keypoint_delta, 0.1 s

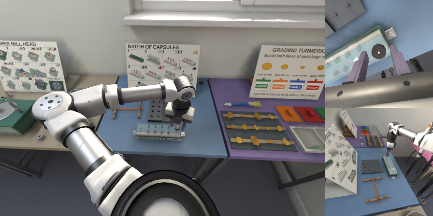R 70 524 342, 0 100 0, 95 0 -32, 42. Base. Camera 605, 0 76 65, 100 0 0

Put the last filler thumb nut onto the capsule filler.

R500487500500500500500500500
